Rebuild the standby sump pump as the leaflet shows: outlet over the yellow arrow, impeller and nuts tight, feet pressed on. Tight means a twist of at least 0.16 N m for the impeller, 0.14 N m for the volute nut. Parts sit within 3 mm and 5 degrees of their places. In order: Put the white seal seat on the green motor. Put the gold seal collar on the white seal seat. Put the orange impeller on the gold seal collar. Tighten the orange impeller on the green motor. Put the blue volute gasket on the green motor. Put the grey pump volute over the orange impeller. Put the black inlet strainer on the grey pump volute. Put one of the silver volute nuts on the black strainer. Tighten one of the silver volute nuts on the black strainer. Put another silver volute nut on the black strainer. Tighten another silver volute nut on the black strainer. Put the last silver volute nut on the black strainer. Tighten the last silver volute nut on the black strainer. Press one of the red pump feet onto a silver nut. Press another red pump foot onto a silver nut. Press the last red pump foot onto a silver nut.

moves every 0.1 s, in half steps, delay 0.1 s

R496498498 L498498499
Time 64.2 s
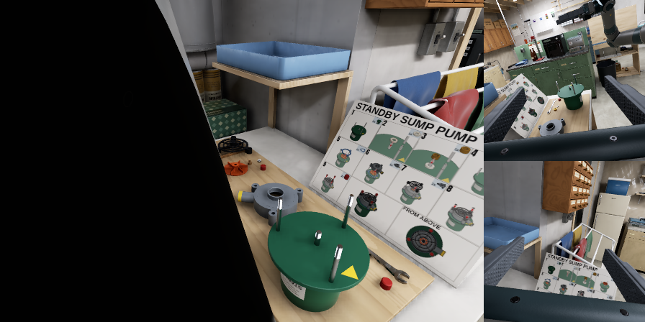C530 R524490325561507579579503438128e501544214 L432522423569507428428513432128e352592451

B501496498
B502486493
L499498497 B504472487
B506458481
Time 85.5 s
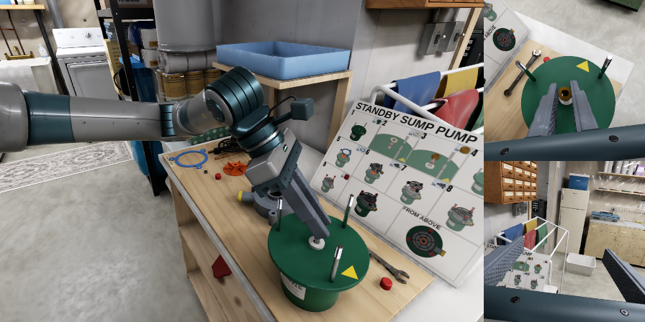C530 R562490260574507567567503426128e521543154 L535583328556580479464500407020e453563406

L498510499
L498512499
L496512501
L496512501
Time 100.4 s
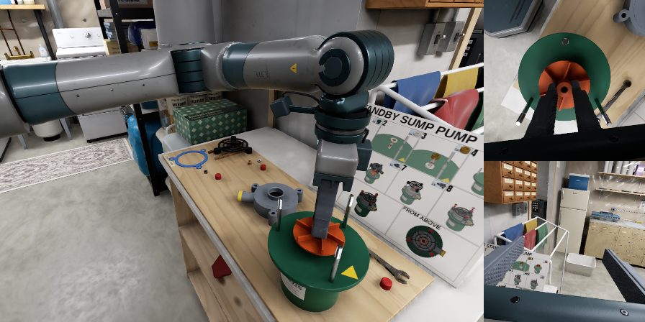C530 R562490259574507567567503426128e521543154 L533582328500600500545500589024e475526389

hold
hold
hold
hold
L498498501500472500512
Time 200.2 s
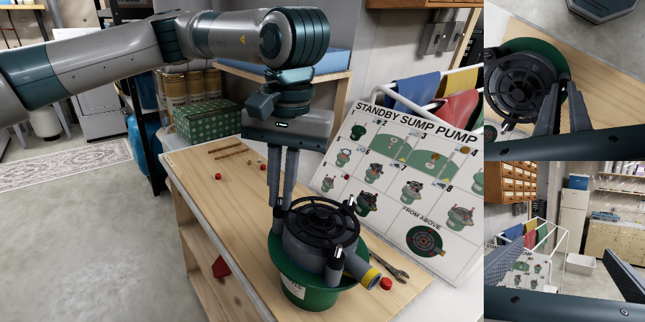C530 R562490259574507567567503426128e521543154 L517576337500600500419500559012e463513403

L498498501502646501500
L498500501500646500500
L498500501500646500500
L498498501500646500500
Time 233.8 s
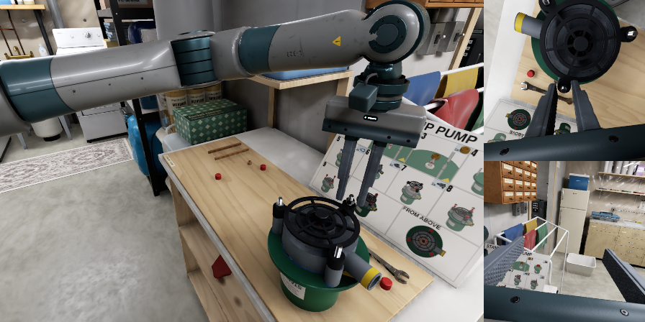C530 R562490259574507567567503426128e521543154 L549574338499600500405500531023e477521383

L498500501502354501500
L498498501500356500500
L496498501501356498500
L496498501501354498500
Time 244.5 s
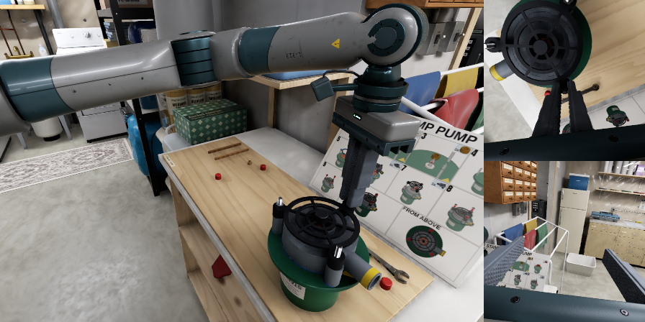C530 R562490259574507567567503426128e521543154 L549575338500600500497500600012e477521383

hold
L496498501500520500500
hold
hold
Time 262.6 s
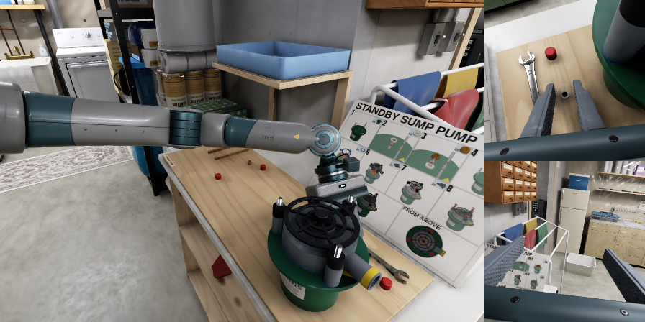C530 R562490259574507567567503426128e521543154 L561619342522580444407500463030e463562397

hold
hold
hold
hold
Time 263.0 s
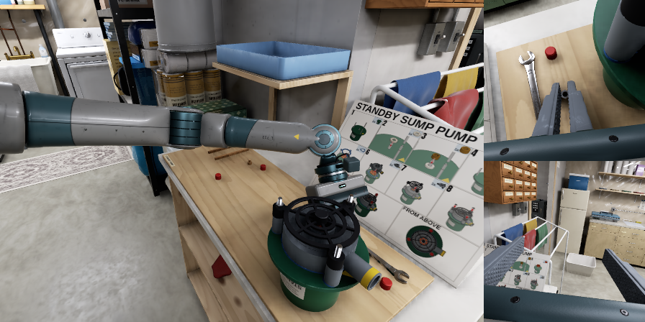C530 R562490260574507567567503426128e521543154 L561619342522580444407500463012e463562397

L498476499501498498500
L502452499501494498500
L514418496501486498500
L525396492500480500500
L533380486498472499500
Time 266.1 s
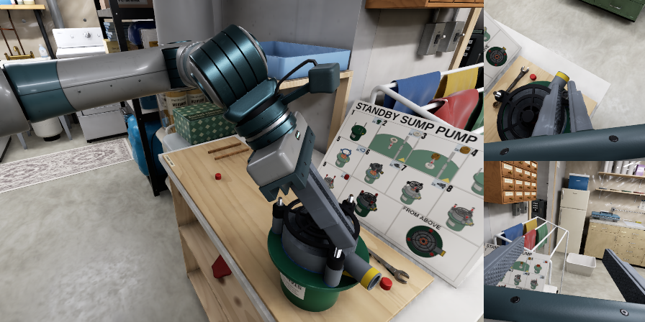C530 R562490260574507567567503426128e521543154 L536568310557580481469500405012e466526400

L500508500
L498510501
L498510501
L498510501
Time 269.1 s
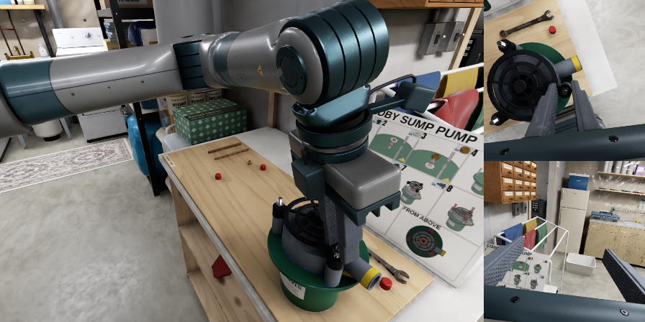C530 R562490259574507567567503426128e521543154 L535574310518598508541500409023e480521378

L492500498484444529500
L494500498486458521500
L496500499490470514500
hold
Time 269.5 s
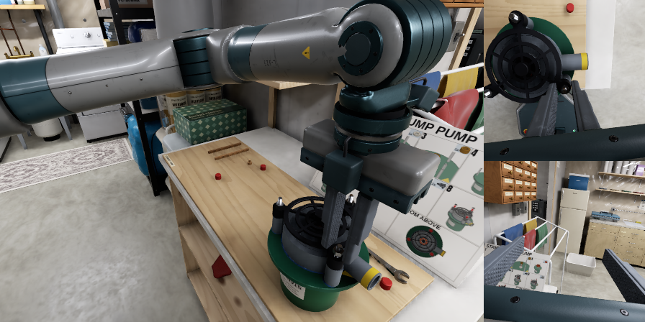C530 R562490259574507567567503426128e521543154 L535574310501600502564501424023e481520375

L496498501497492503477
L496498501
hold
hold
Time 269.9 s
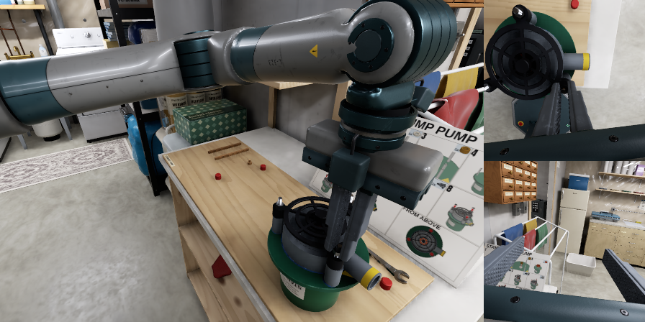C530 R562490259574507567567503426128e521543154 L535575310500600501567501426012e481520375

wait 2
L498498501500542500500
L498498501500584500500
L498498501500622500500
L498498501500636500500
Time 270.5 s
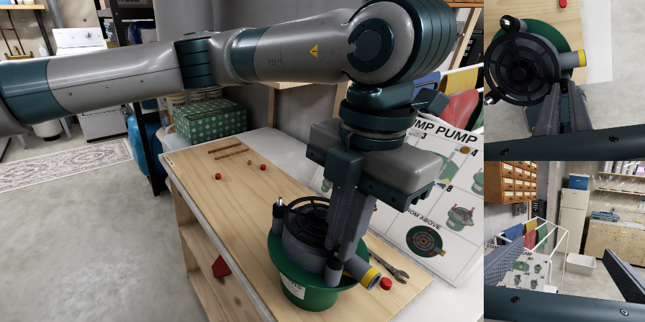C530 R562490259574507567567503426128e521543154 L535575310500600501536501407012e481520375

L498498501500642500500
L498498499500644500500
L498498499500644500500
L498498499500646500500
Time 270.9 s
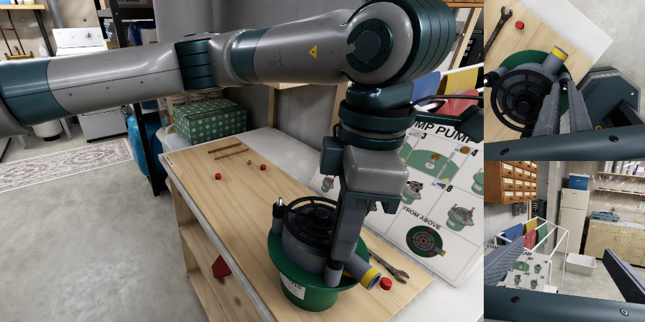C530 R562490259574507567567503426128e521543154 L535575310500600500457500410012e481521375

L498498499500646500500
L498498499502646501500e499484498
L500498500502646501500
L500498500502646501500
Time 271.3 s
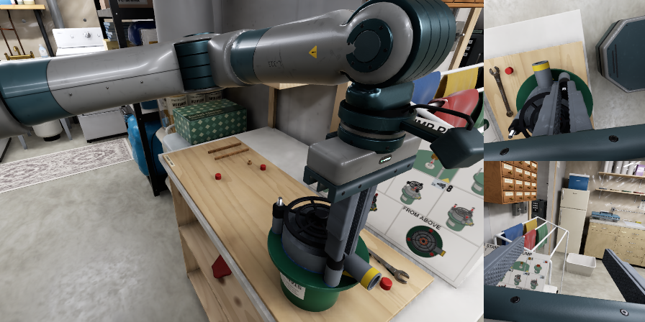C530 R562490260574507567567503426128e521543154 L534575310500600500404500471012e481520375

L500498500500646500500
L500498500500646500500
L500498500500646500500
L500498500500646500500
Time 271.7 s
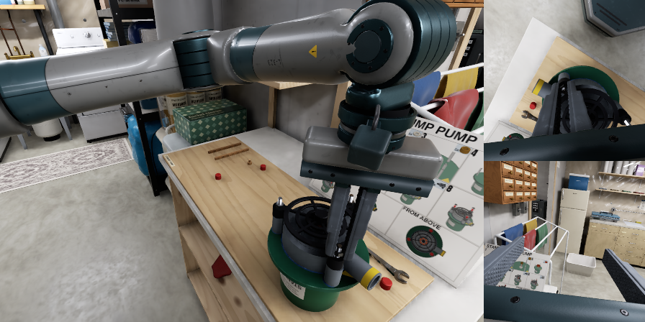C530 R562490260574507567567503426128e521543154 L534575310500600501414499551012e481520375

L498498499500644500500
L498498499500644500500
L498498499500646500500
L498498499500646500500
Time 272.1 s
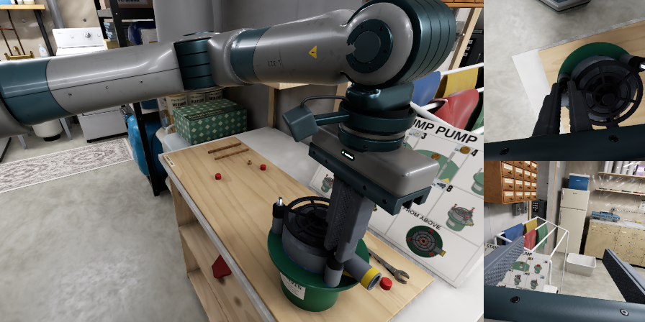C530 R562490260574507567567503426128e521543154 L534575310500600501479499598012e481521375

L498498499500646500500
L498498499500638500500
L498498499500600500500
hold
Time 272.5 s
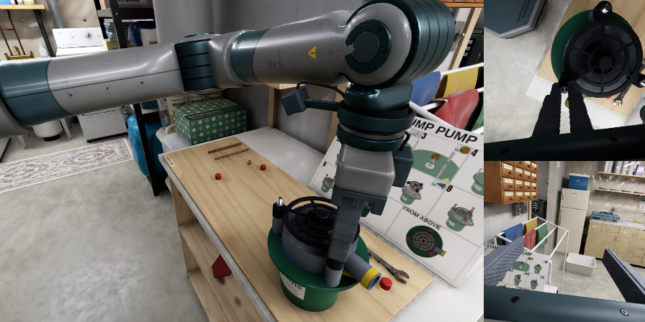C530 R562490260574507567567503426128e521543154 L534575310500600501553499585012e481521375

L499498498500520500500
hold
hold
hold
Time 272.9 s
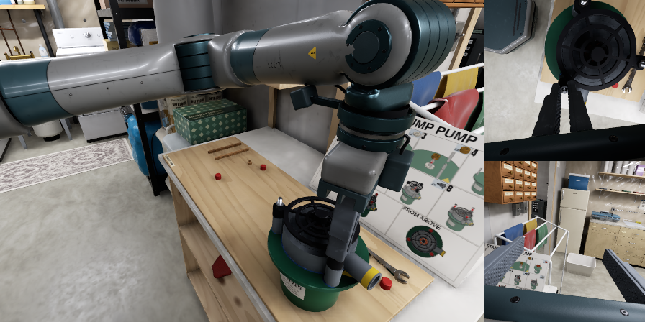C530 R562490260574507567567503426128e521543154 L534575310500600501561499579012e482521375

L499496498498472499511
L499496498498440499500
L499496498499402498500
L498496499501376498500
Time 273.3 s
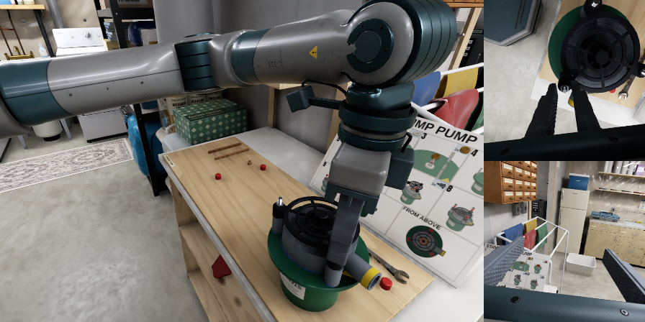C530 R563490259574507567567503426128e521543154 L535575310500600501538500592023e482521375

L496496501501362498500
L498498501498356499500
L498498499498356499500
L498498501498354499500
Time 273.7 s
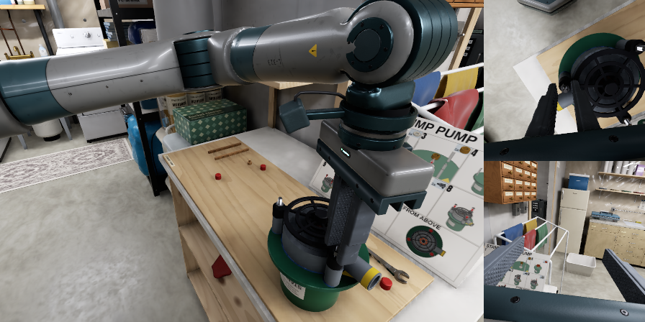C530 R562490259574507567567503426128e521543154 L535574310500600501460500592023e481520375

L498498501500354500500
L498498501500354500500
L498498501501354498500
L498498501499354498500
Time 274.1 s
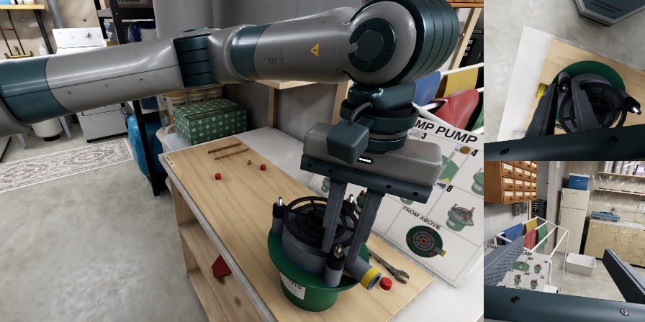C530 R562490259574507567567503426128e521543154 L535574310500600501405500532023e481519375

L498498501499354498500
L498498501499354498500
L498498501500356500500
L498498501500356500500
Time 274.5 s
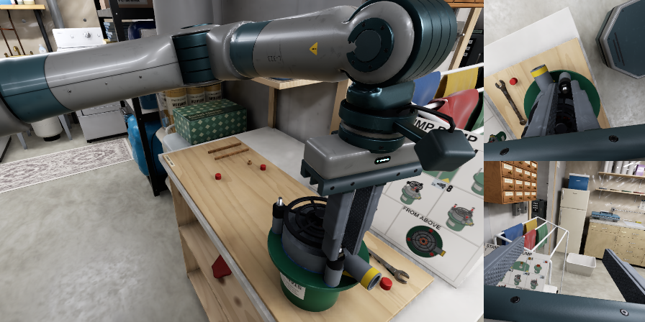C530 R562490260574507567567503426128e521543154 L535574310500600501412501452023e481517375

L498498501498354499500
L496498501499354498500
L495498503501354498500
L495498503501354498500
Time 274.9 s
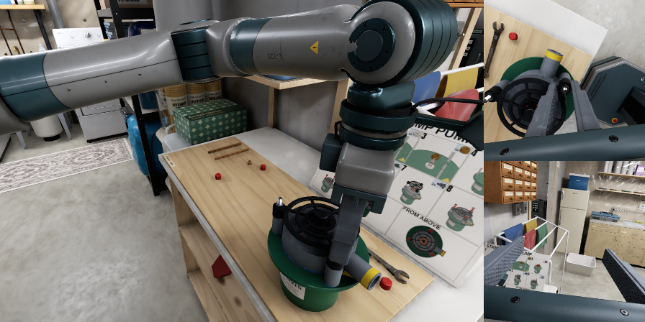C530 R562490259574507567567503426128e521543154 L535575310500600500476500403023e481515375

L495498503500354500500
L496498501498354499500
L496496501498354499500e501496498
L496496501501354498500
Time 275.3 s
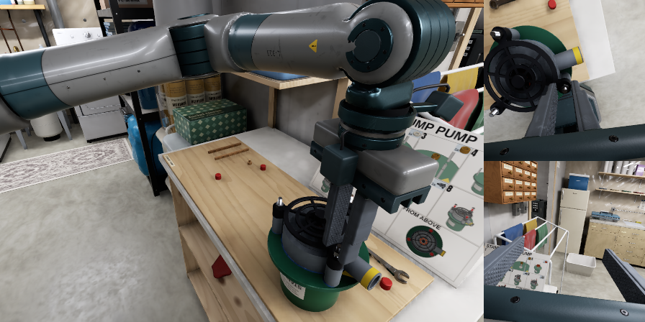C530 R562490259574507567567503426128e521543154 L534575310500600500556500417023e480513376

L496498501501354498500
L496500499500362500500
L496500499500400500500
L498500499500444500477
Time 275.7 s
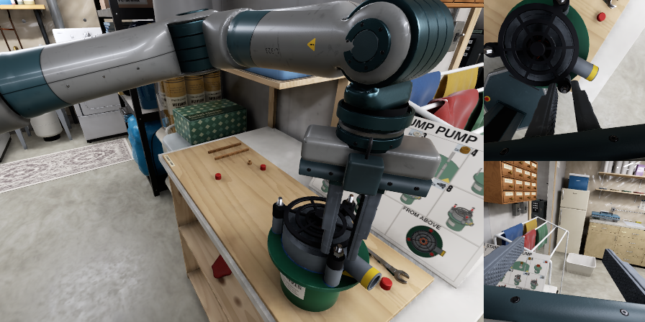C530 R562490259574507567567503426128e521543154 L534575310500600501598500480023e480512376

hold
L498498501500502500500
L498498501500530500500
L498498501500560500500
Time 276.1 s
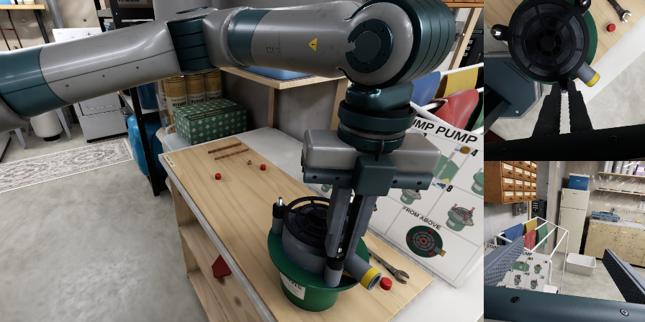C530 R562490259574507567567503426128e521543154 L534575310500600501599500484012e480511375

L498498501500594500500
L498498501500620500500
L498498501500636500500
L498498501500644500500
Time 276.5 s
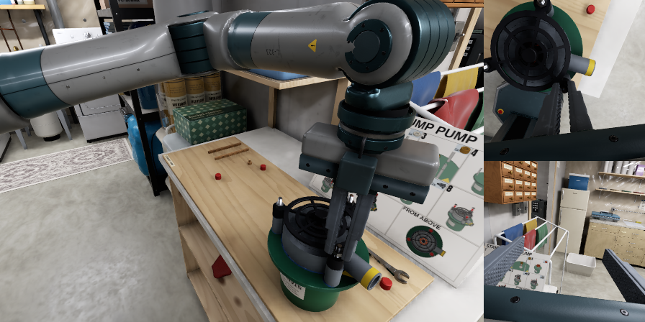C530 R562490259574507567567503426128e521543154 L534575310500600501572500431012e480513376

L499498502500646500500
L499498502500646500500
L499498502502646501500
L499498502502646501500
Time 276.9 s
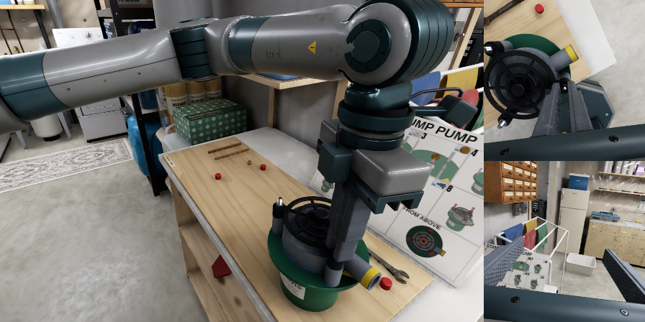C530 R562490259574507567567503426128e521543154 L534575310500600500497500400012e481516376

L500498500502646501500
L500498500500644500500
L500498500500644500500
L500498500500646500500
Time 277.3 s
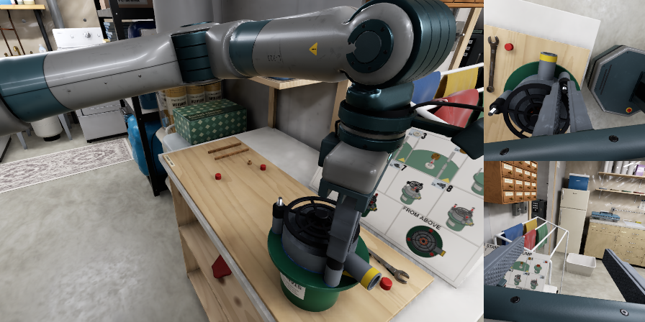C530 R562490259574507567567503426128e521543154 L534575310500600500425500434012e481517375

L500498500500646500500
L500498500500646500500
L500498500500646500500
L498498499500646500500
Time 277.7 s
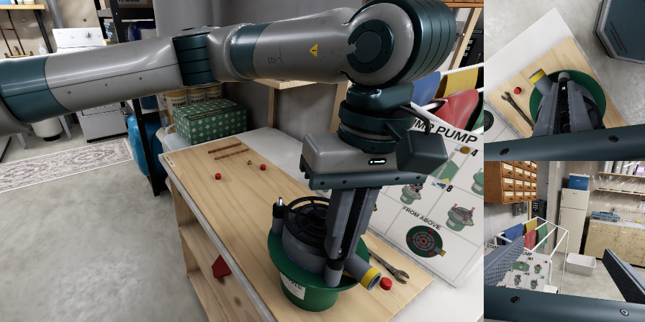C530 R562490259574507567567503426128e521543154 L534575310500600501401500512012e481519375

L499498498500646500500
L499498498500646500500
L499498498500646500500
L498498499500646500500
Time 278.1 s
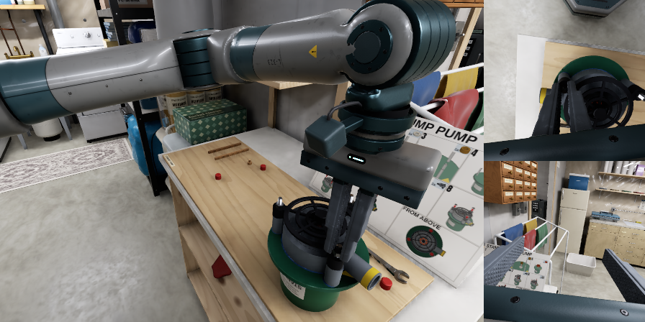C530 R562490260574507567567503426128e521543154 L534575310500600501442500581012e481520375

L498498499500646500500
L496498499500646500500
L496498499500646500500
L496498499500638500500
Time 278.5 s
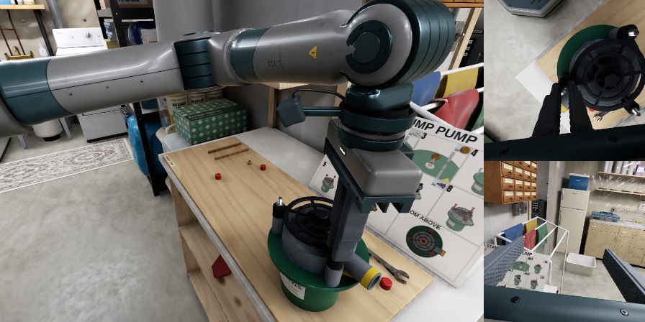C530 R562490259574507567567503426128e521543154 L534575310500600501521499598012e481521375

L496498499500600500500
hold
hold
hold
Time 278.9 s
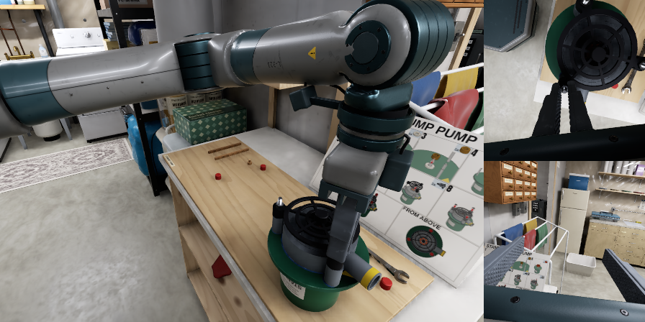C530 R562490260574507567567503426128e521543154 L534575310500600501560499580012e481521375

hold
hold
L496498499500472500511
L496496499500442500500
L498496499500402500500
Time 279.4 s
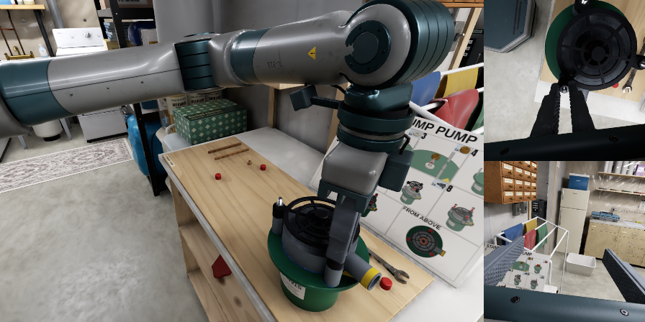C530 R562490259574507567567503426128e521543154 L534575310500600501555499584023e481521375

L498496499500378500500
L499498502501362498500
L498498501501358498500
L498498501499356498500
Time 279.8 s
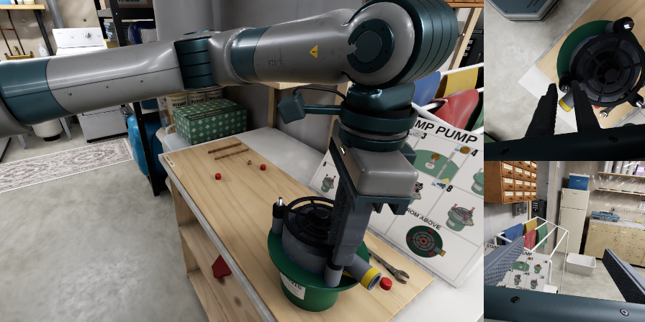C530 R562490259574507567567503426128e521543154 L535575310500600501490499600023e481520375

L498498501498354499500
L498498501498354499500
L499498502498354499500e501500498
L498498499501354498500
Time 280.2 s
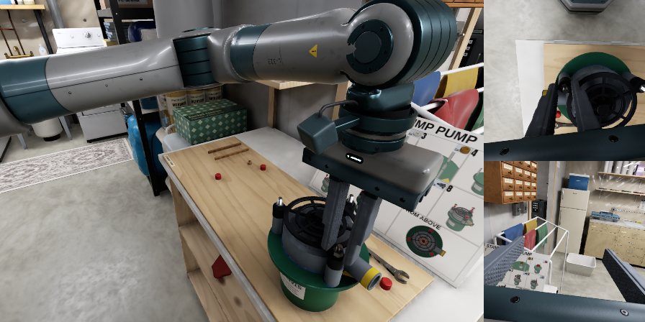C530 R562490259574507567567503426128e521543154 L535575310500600501420500560023e481519375

L498498501501354498500
L498498501501354498500
L498498501499354498500
L498498501498354499500
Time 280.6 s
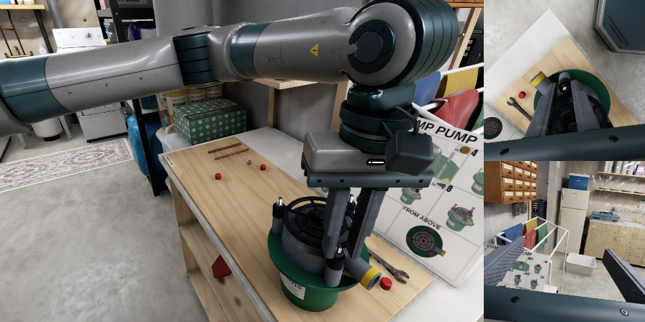C530 R562490259574507567567503426128e521543154 L535575310500600501402500481023e481518375

L497498503498354499500
L497498503498354499500
L498496501501354498500
L496496501501354498500
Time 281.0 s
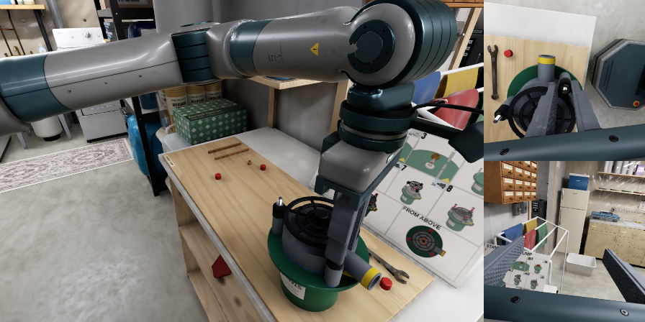C530 R562490259574507567567503426128e521543154 L535575310500600500448500415023e481516375

L496498501501356498500e501498498
L496498501500356500500
L496498501498354499500
L496498501498354499500
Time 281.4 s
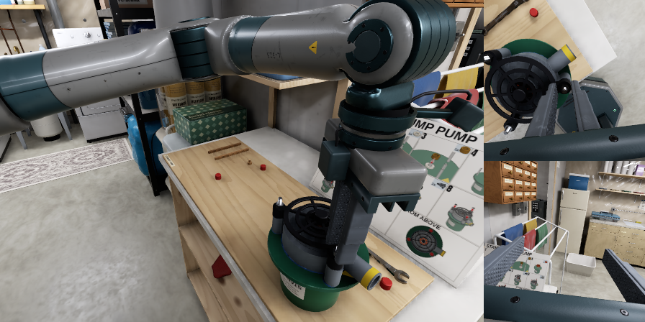C530 R562490259574507567567503426128e521543154 L535575310500600501527501404023e481515375

L496498501501354498500
L496498501501354498500
L496500501500362500500
L496500501500400500500
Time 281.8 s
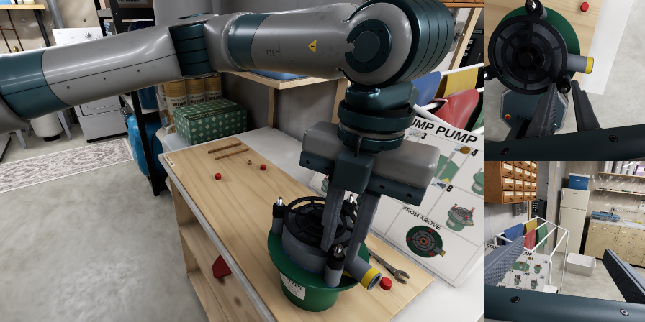C530 R562490259574507567567503426128e521543154 L534575310500600501590500455023e480512376

L496500501500444500477
hold
L496498499500500500500
L496498499500528500500
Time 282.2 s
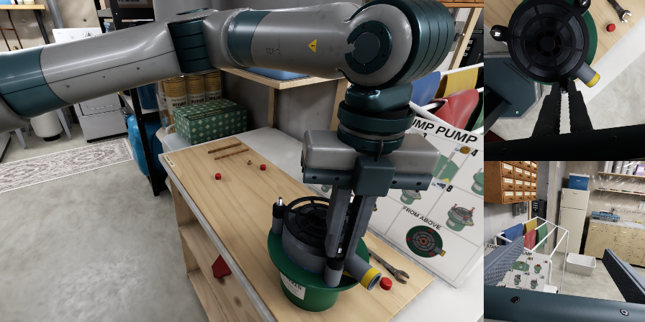C530 R562490259574507567567503426128e521543154 L534575310500600501599500488012e480512375

L496498499500560500500
L498498501500596500500
L498498501500622500500
L498498501499638502500
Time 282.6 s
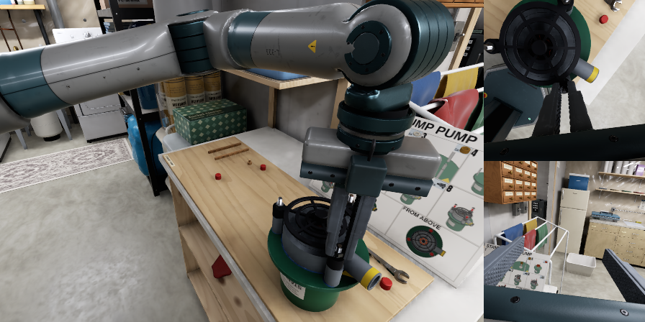C530 R562490260574507567567503426128e521543154 L535575310501600501589500455012e480513376

L498498501499644502500
L498498501500646500500
L498498501500646500500
L498498501500644500500
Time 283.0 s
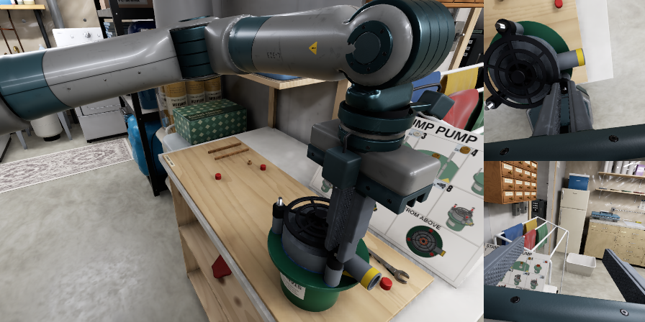C530 R562490259574507567567503426128e521543154 L535575310500600500528500404012e480515376

L498498501502644501500
L498498501502646501500
L500498500500646500500
L500498500500646500500
